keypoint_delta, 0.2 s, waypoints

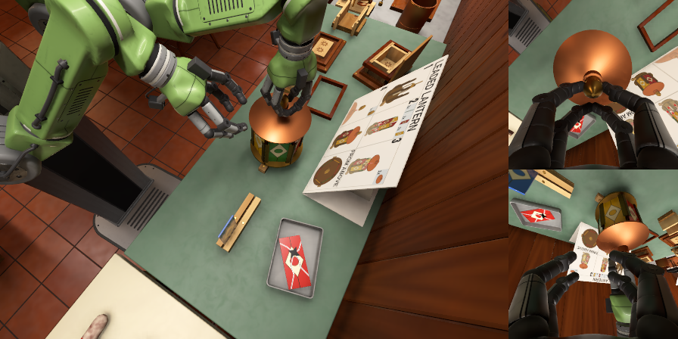R -43 391 301, 64 77 2, -3 0 100, 47, tips 18 -32 147, 18 32 146, -18 31 147, -18 -31 147. L 71 455 380, 1 100 0, 94 0 34, 20, tips 19 17 146, 18 -18 146, -18 -6 145, -18 3 146. Base. Camera 703, -1 91 42, 100 1 0

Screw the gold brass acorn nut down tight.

R499500500501499504501499495t500500500i500500500m500500500r500500500 L496499498488500492513500509t500469483i500542473m500540468r500459466 B500500500
